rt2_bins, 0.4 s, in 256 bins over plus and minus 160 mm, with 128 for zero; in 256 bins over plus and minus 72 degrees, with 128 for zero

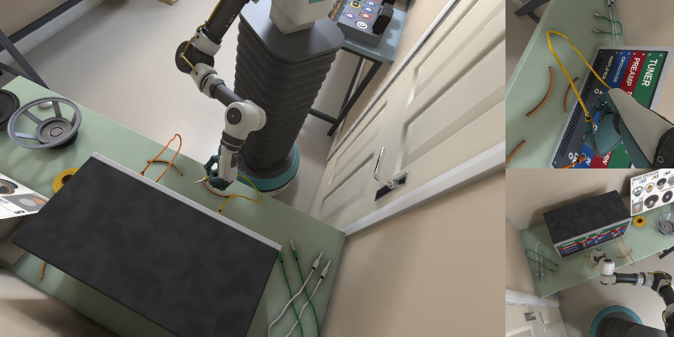R 357 -520 945, -24 -69 -68, 94 0 -33, 3, tips 18 34 106, 18 58 108, 7 45 63, -10 43 56, -22 42 51. Base. Camera 656 -627 1632, -35 32 -88, 48 87 12

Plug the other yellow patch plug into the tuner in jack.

0 153 124 149 130 137 155 255 129 130 127 129 126 127 128 128 127 128 128 128 128 128 128 128 128 128
